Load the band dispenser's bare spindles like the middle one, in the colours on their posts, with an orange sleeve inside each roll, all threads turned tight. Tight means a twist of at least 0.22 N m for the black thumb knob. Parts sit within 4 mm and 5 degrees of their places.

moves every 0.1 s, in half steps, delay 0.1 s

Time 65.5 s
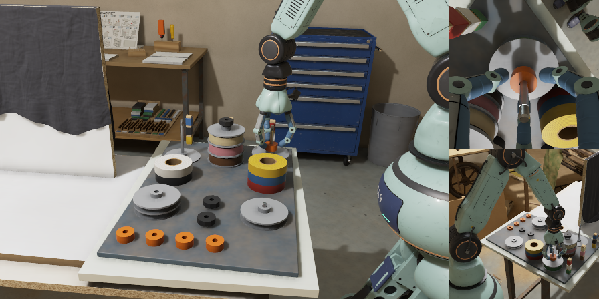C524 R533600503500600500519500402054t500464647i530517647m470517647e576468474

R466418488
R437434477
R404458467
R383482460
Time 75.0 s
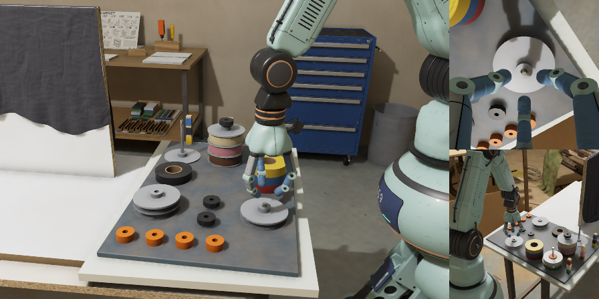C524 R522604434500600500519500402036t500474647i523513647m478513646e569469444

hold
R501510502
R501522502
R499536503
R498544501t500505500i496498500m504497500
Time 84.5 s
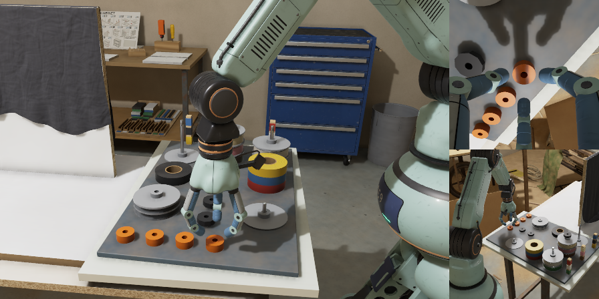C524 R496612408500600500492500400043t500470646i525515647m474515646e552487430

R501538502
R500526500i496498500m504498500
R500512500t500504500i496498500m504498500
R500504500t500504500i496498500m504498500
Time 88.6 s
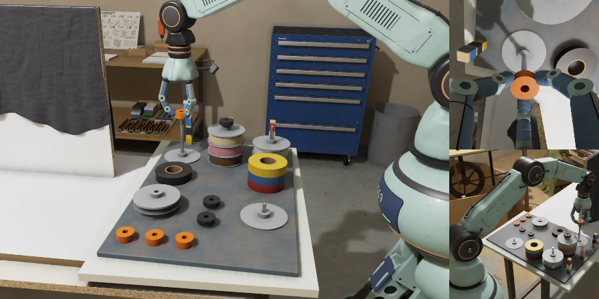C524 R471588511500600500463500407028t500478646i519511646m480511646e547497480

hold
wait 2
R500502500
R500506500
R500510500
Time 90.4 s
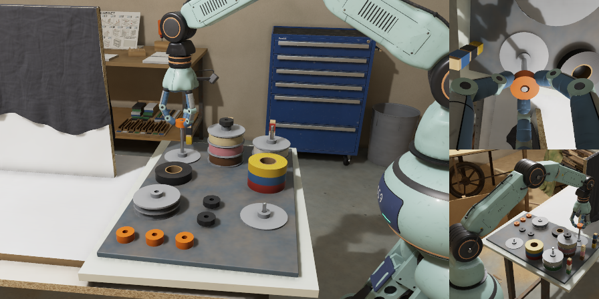C524 R471594511500600500463500407028t500478646i520511646m480511646e545499480

R500510500
R500522500
R500544500
R500560500
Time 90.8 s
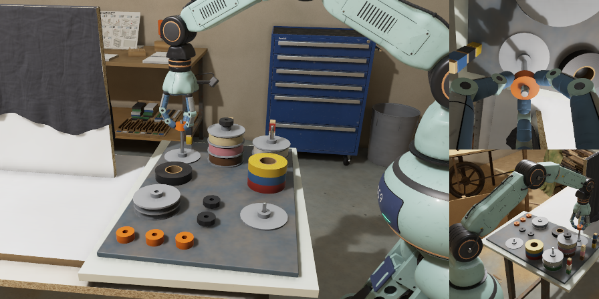C524 R471599511500600500463500407028t500478646i520511646m480511646e544502481

R500568500
R500566500
R500552500
R500532500t500507497i489495495m509495496
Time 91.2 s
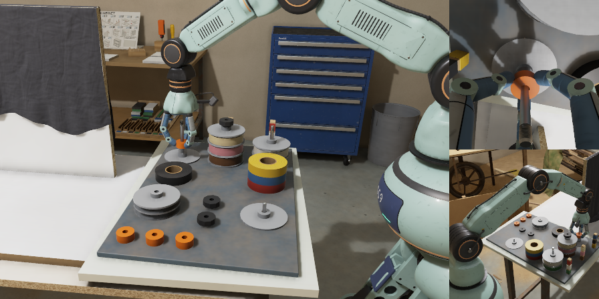C524 R471612511500600500463500407028t500478646i520511646m481511646e541508482

R500514500t500502499i496498499m503498499
R500506500t500499500i501500500m499501500
R500502500t500497500i503501500m498502500
Rt500495500i504502500m496503500
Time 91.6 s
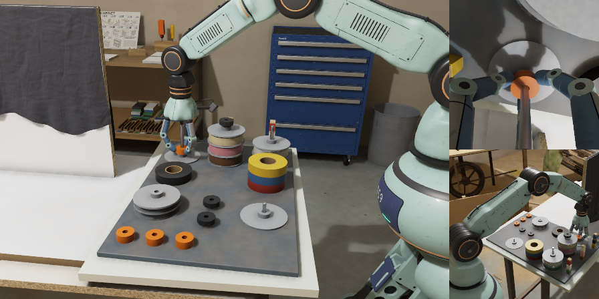C524 R471614511500600500463500407033t500476646i522512647m478513646e541509482

hold
R500500500i503502500
R500498500t500498500
R500486500
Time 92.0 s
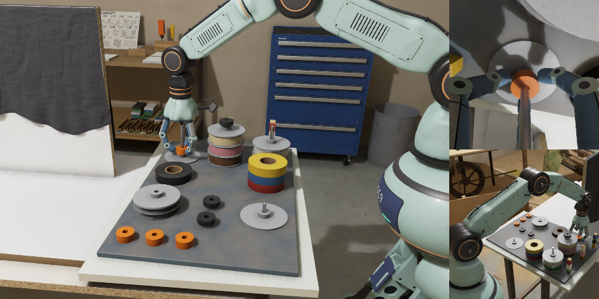C524 R471614511500600500463500407040t500472646i525514647m476514646e541509482

R500468500t500493500i505504500m494503500
R500438500t500482501i515509500m484509501
R502412499t500471501i525515500m475514501
R509400495t500476500i522513500m478513500
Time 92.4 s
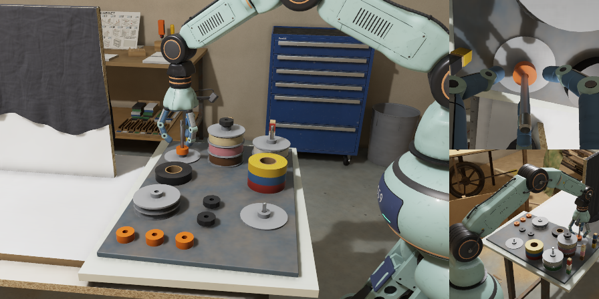C524 R471599511500600500463500407082t500449647i542524647m458524648e544503481

R523402486m486508499
R553426463500502500500
R584452442500504500500
R603476429499506498500
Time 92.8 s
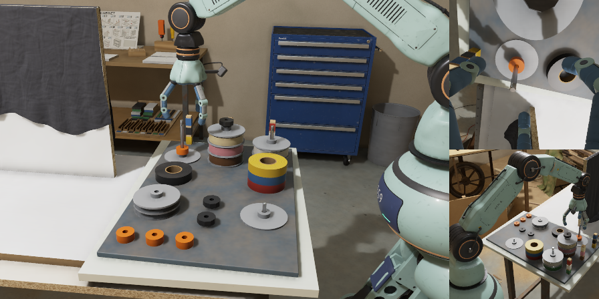C524 R481586504499600500461500408102t500441646i551530647m449530647e555485475

R610494425499506498500
R613502421499506498500
R613502423499506498500
R611506424499506498500
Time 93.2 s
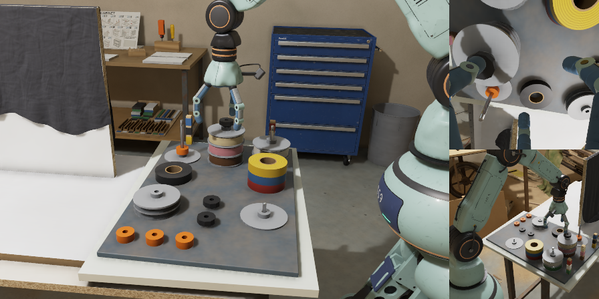C524 R505585487499600500457500410102t500441646i551530647m449530647e571469465

R608512425499506498500
R592528435
R574544450499502498500
R542546473
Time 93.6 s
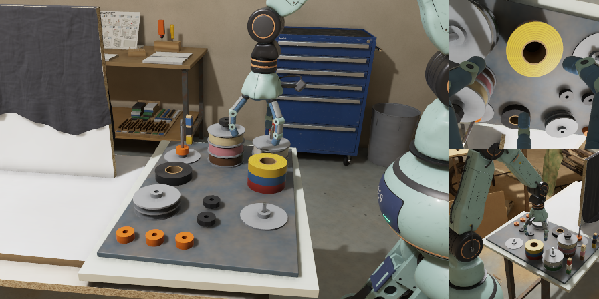C524 R525591473499600501454500411102t500441646i551530647m449530647e581462459

R515536489497502499500
R503520497
hold
hold
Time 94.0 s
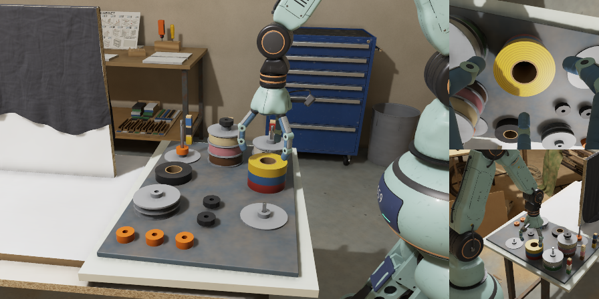C524 R527596472500600500453500412102t500441646i551530647m449530647e578464460

R500510500
R500522500t500508500i496498500m505497500
R499536498
R499544498i496498500
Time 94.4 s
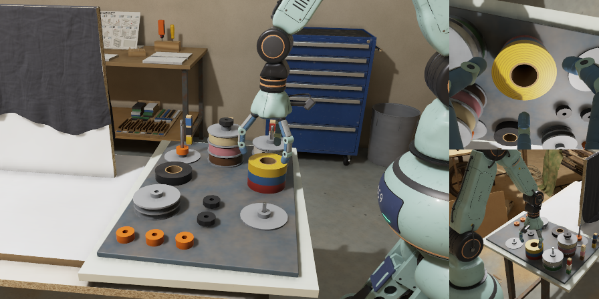C524 R527600472500600500453500412094t500446646i549529647m452528646e575466460

R500538500t500501500i496497500m505497500
R500524500i496497500m505497500
R500512500t500495500i496497500m501500500
Rt500502500i494497500m506497500
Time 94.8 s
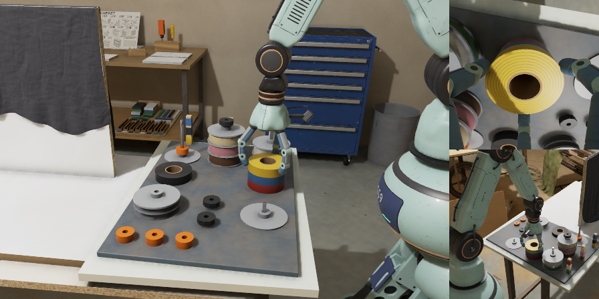C524 R527606472500600500453500412091t500446646i547527647m454526646e570468461

Rt500508500i487493499m513493499
Rt500514499i482490497m519489497
R500500500
R500490500
R500474500i483491498m518491498
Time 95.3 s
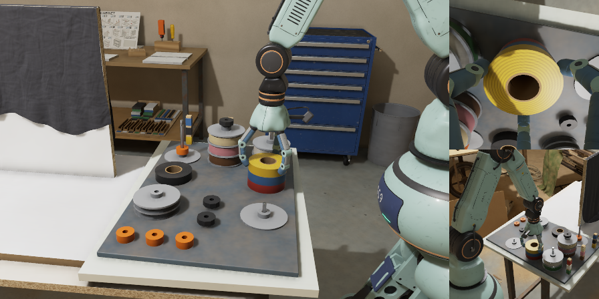C524 R527605472500600500453500412087t500447647i545525646m455525646e571468461

R495448504
R486428509
R462422526500498500500
R434428543500496500500
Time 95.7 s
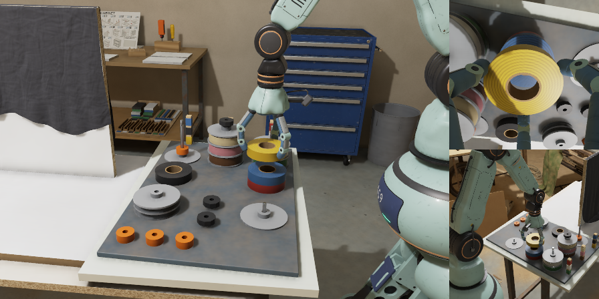C524 R522590476500600500454500411087t500447647i545525646m455525646e579463460

R412444557500494500500
R402462565
R399472568502496499500
R399474568502494499500
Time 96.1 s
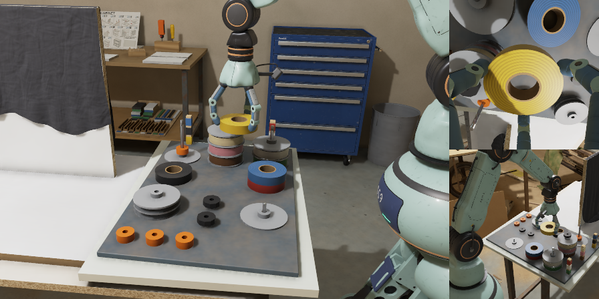C524 R504582488500600500457500410087t500447647i545525646m455525646e571469465

R399472568501494502500
R397474571501496502500
R400484568501496502500
R406498564501496502500
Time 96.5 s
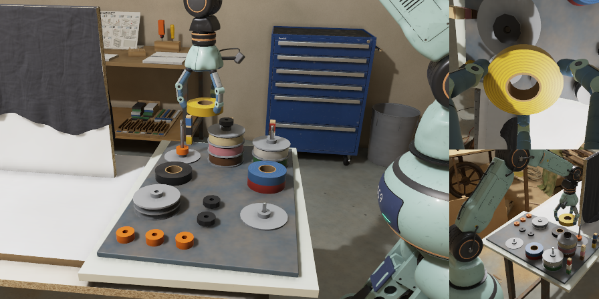C524 R480577504501600500461500408087t500447647i545525646m455525646e557482473

R424524549501496502500
R448550533
R474580517
R491602505
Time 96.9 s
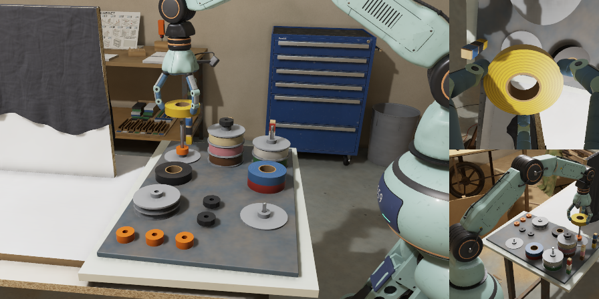C524 R470590511501600500462500407087t500447647i545525646m455525646e546498479

R500598500
R501580497
R502556499
R500532500
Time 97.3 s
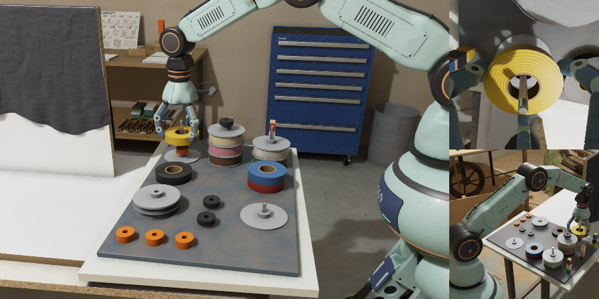C524 R470605511501600500462500407087t500447647i545525646m455525646e543505481

R500514500
hold
hold
R500502500
R500506500
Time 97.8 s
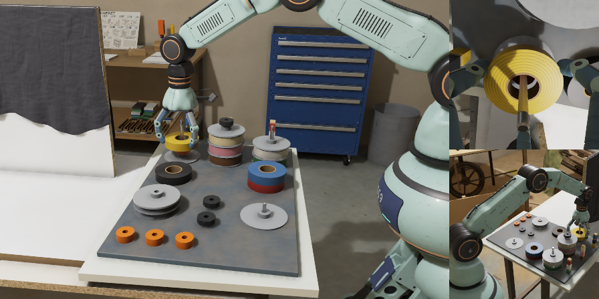C524 R470607511500600500462500407087t500447647i545525646m455525646e542506481

R502512499
R502518499
R500524500
R500528500
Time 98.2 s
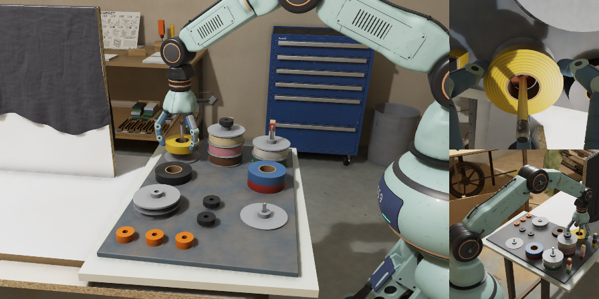C524 R471611511500600500462500407087t500447647i545525646m455525646e541508481

R500524500i482492498m518492497
R500516500t500509500i487494499m514494499
R500510500t500503500i495498500m505498500
R500506500t500499500i501500500m499500500
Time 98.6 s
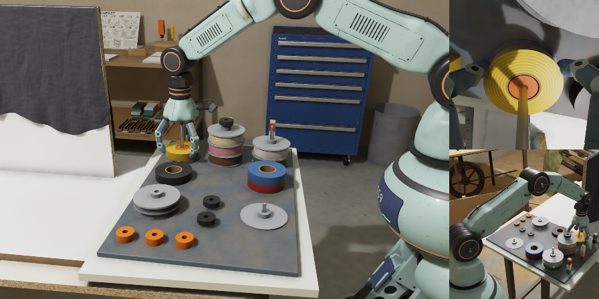C524 R471615511500600500462500407088t500447647i545525647m455526647e540510482

Rt500497500i503501500m497501500
Rt500495500i504502500m496502500
Rt500493500i506504500m493504500
Rt500496500i504503500m495503500
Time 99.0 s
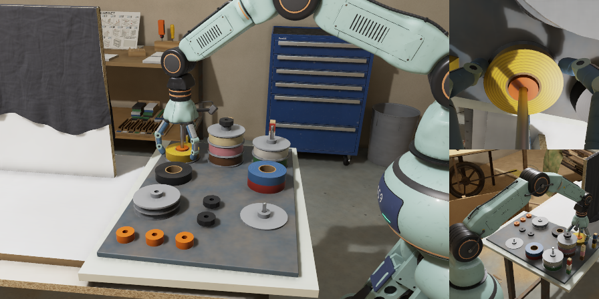C524 R470616511500600500462500407098t500442647i549528647m451528647e540510482

Rm497502500
R500498500m500501500
R500488500
R500472500t500508500i495497500m505497500
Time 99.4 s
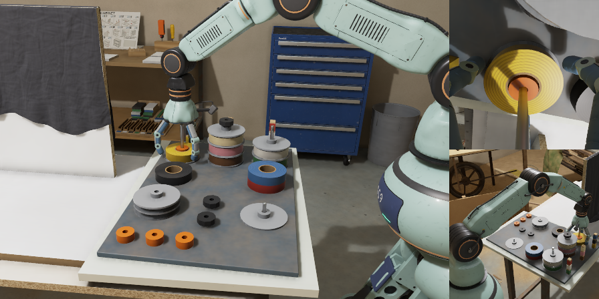C524 R470615511500600500462500407103t500440647i552529647m448530647e541510482

R500448500t500513500i490494500m510494500
R500426500500498500500i490494500m510494500
R499406496i490494500m510494500
R499406485t500503500i489494500m510494500
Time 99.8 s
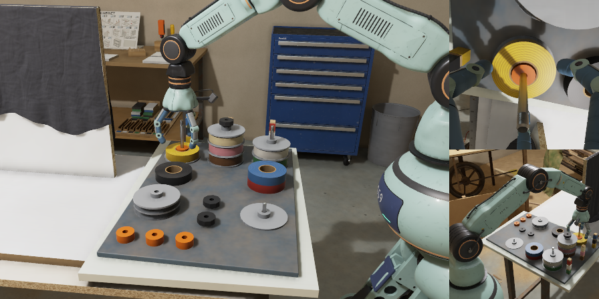C524 R470600510500600500463500407079t500453647i542523647m458524647e544502480

R496420457t500508500i489494500m510494500
R492442427t500511500i489494500m511494500
R489468398t500512500i489494500m511494500
R488488384t500512500i494497500m510495500
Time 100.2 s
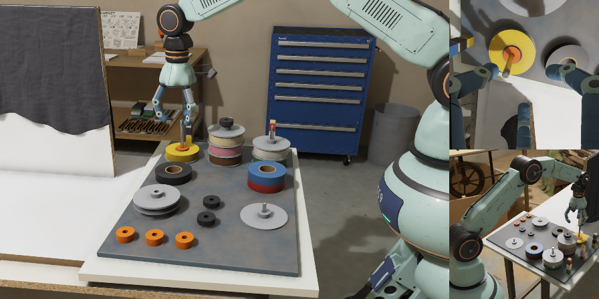C524 R469587499500600500463500407057t500461647i530517647m469518647e547493472

R488500377t500511500i495498500m505497500
R488502377t500506500i497498500m503498500
R487504380t500502499i497498499m503498499
R488506377t500505498i491495497m509495497
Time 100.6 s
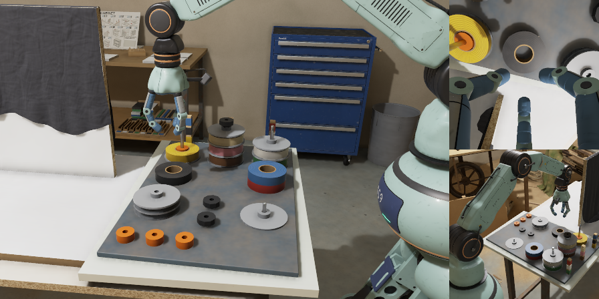C524 R466587469500600500463500407039t500472647i524514647m476514647e546491460

R487514382t500501500i499500500m501500500
R487526388
R491544410
R493554443
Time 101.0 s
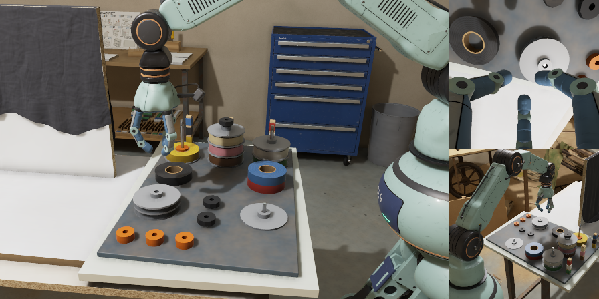C524 R463591448500600500463500407035t500474646i522513646m479513646e543495449

R497548473i501500500
R499534492m499500500
R500516500
hold
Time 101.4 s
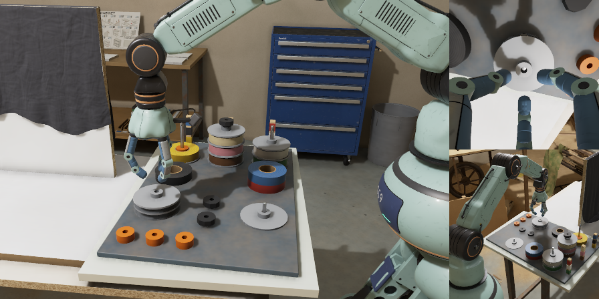C524 R463600442500600500463500407036t500474647i523513646m477513647e541499447

hold
hold
R501510502
R501522502
R500536500
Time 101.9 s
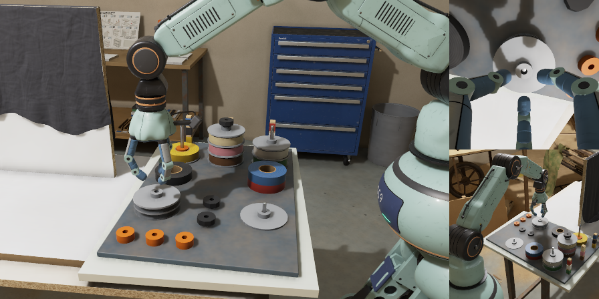C524 R463602443500600500463500407037t500474647i523513646m477513647e540500447

R498542501t500505500i496498500m504498500
R500536500
R501526502t500505500i496498500m504498500
R500512500t500505500i496498500m504497500
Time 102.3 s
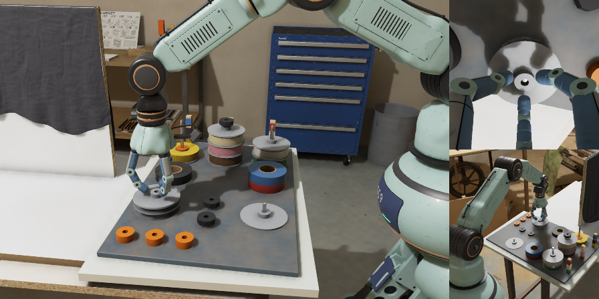C524 R463609443500600500463500407030t500478647i520512647m480512647e538504447

Rt500505500i496498500m504497500
Rt500505500i498499500m504497500
Rt500502499i498499499m503499499
R500500500t500505497i492495496m508496496
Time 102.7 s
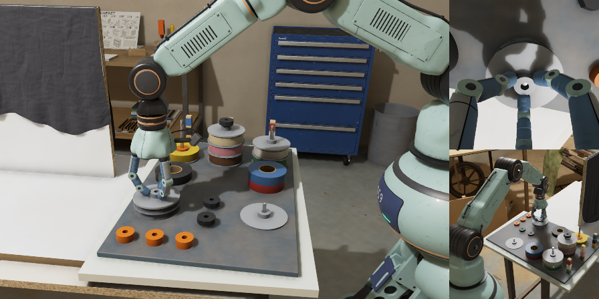C524 R463610443500600500463500407024t500482647i518511647m482510647e538504447

R500490500t500509495i487492493m513493493
R501474502t500511495i486492493m514492492
R502450512
R503432527
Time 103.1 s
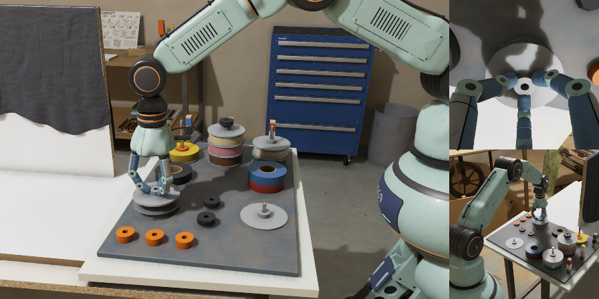C524 R463605444500600500463500407021t500483646i517509646m483510646e540501448

R507432557
R509440590i487494494
R512456610
R512468616
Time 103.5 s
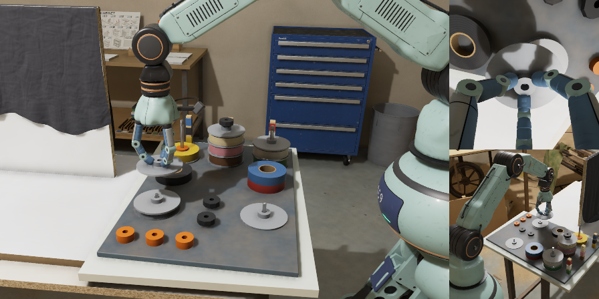C524 R465593458500600500463500407021t500483646i517509646m483510646e544493456

R513476618
R511478619
R512478621
R513478618
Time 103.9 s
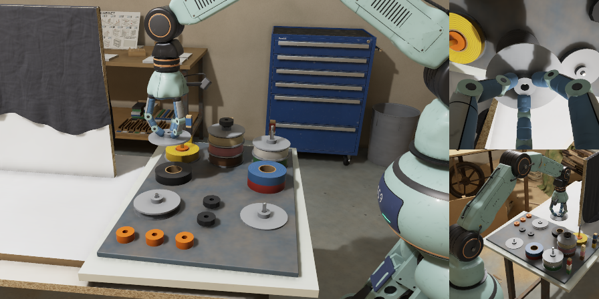C524 R468587484500600499463499407021t500483646i517510646m483510646e547492468

R513478612
R510482598
R508496573
R504510549
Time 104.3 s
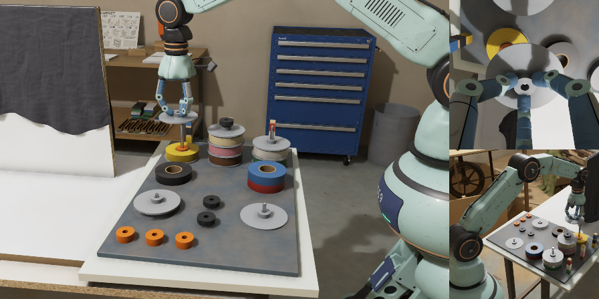C524 R470583506500600500463500407021t500483646i517510646m483510646e548495478

R502518525
R501520508
R500514500
hold
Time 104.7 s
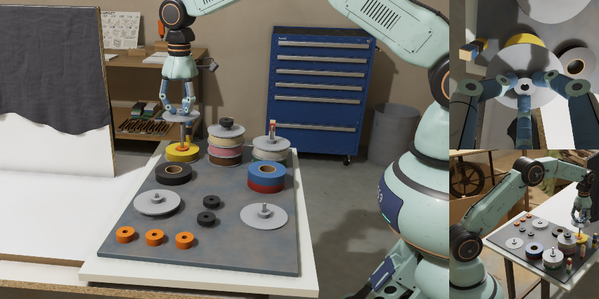C524 R471587511500600500463500407021t500483646i517510646m483510646e547497480

hold
hold
R500502500
R500506500
R502510499
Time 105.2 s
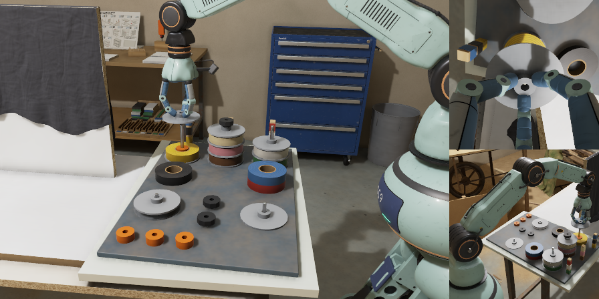C524 R471588511500600500463500407021t500483646i517510646m483510646e547497480

R502510499
R500510500
R500512500
R500512500
